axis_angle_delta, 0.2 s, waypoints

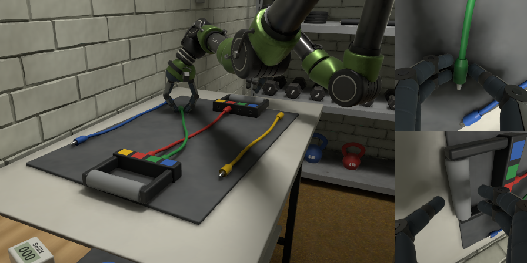R 420 -337 72, 17 40 -90, -1 91 41, 42, tips 0 -30 145, 12 30 146, -12 29 147. L 592 -141 25, 0 0 -100, 78 63 1, 19, tips 0 18 146, 12 -18 147, -12 -19 147. Base. Camera 34 751 349, 45 -81 -36, -87 -49 1

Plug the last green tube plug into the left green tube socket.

right position: 0.0 0.0 0.0; gripper: 4.3; thumb: 0.0 0.0 0.0; index: 0.0 0.1 0.0; middle: 0.0 0.0 0.0
left position: -0.1 0.0 -0.3; rotation: -0.22 0.96 -0.18 0.3; gripper: 0.1; thumb: 0.0 -0.5 0.0; index: 0.0 0.5 0.0; middle: 0.0 0.5 0.0
base: 0.0 0.0 0.0
